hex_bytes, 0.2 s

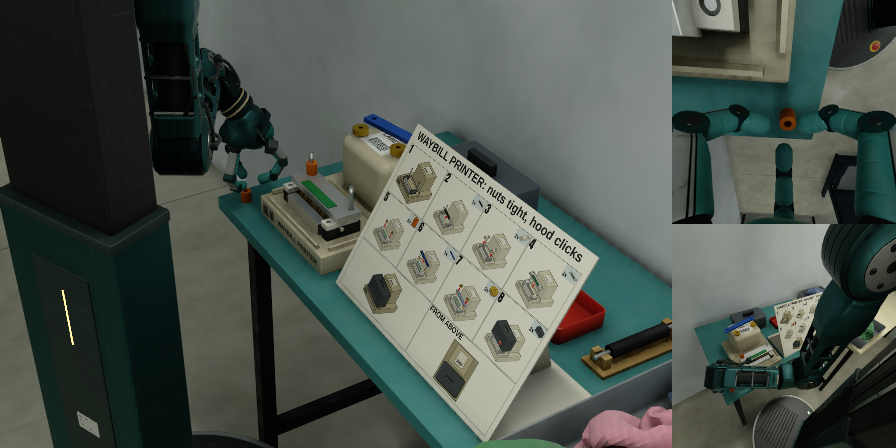R -161 955 1578, 0 100 0, -100 0 -7, 31, tips 0 -24 136, 21 12 136, -21 12 136. Base. Camera 994, 0 55 83, 100 0 0

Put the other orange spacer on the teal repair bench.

8676FB6118007F78C4C98800800800800800800800800800800800800
